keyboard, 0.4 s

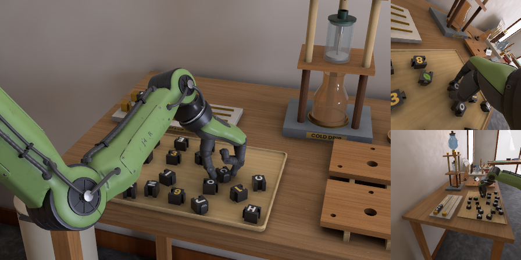R 56 573 854, 2 100 -8, 95 1 30, 16, tips 15 24 124, 15 67 126, 6 44 70, -10 41 62. Base. Camera 596, 0 49 87, 100 0 0

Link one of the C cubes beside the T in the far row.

> a2 r2 w6 k1 q3 l1 z2 thumb 0 -1 0 index 0 1 0 middle 0 0 2 ring 0 0 2
